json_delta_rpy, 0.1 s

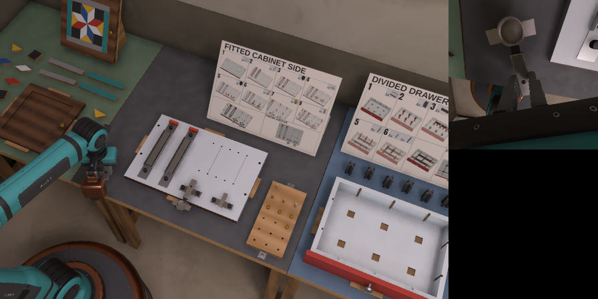R 395 -127 63, 0 1 -100, 22 -98 -1, 18. Camera -249 -678 1425, 51 11 -85, 21 -98 -1

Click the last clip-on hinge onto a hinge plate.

{"arm": {"position": {"x": -0.4, "y": -19.4, "z": 0.2}, "rotation": {"roll": -0.1, "pitch": 0.0, "yaw": 7.2}, "grip": 0.00}}
